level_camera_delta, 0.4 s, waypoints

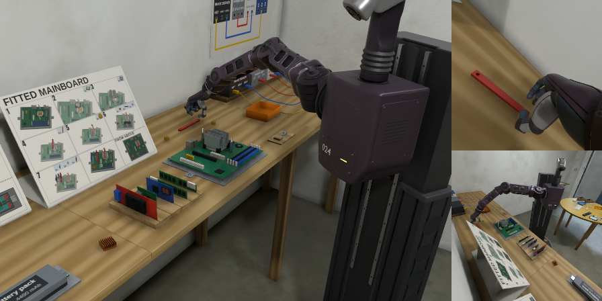R -84 627 1585, 0 100 0, -86 0 51, 14, tips 14 21 90, 14 58 91, 5 36 62, -8 34 56, -17 33 50. Base. Camera 651, 2 43 90, 100 -5 0

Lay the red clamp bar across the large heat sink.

R500526501499500500501t500499500i499500500m500500501r501500500l500500500 B500500500
